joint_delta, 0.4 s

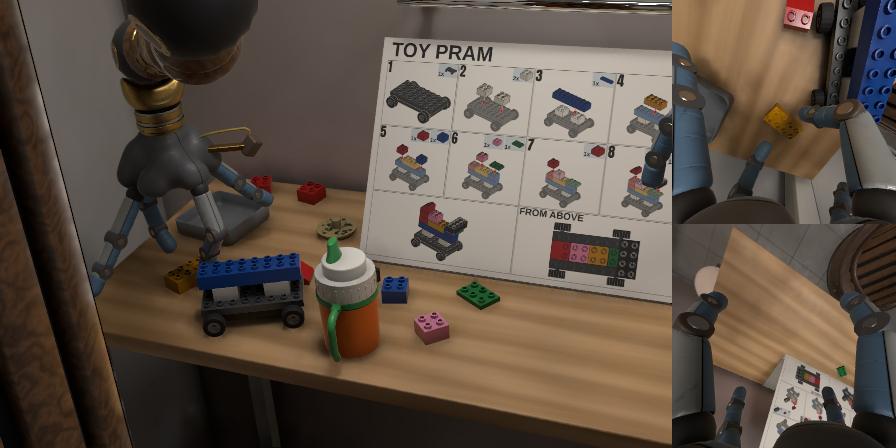R joints 70 38 -90 97 38 -95 -66, 603 -336 220, 0 0 -100, 0 100 0, 195, tips 0 -110 179, 109 0 179, 0 109 179, -109 0 179. L joints -61 40 127 95 -32 -72 22, 443 345 49, 0 0 -100, -12 -99 0, 63, tips 0 41 178, 143 0 160, 0 -41 179, -144 0 159. Torso joints 627. Base. Camera -314 -594 716, 66 58 -48, 62 -78 -10

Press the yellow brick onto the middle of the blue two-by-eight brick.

L511486499457505529509475t500487500i503500497m500514500r497500498 B500500500
